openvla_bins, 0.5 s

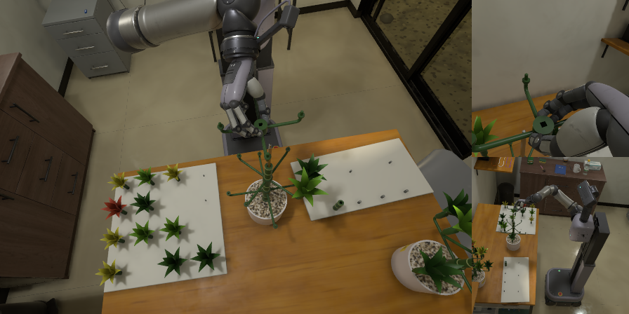R 43 -57 422, 54 70 47, -65 70 -30, 18, tips 12 24 104, 20 54 105, 5 55 105, -8 36 47. Base. Camera 807, -9 -47 -88

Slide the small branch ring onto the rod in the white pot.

128 130 128 129 129 129 9 128 128 128 128 128 128 128 128 128 128 128 128 128 128 128
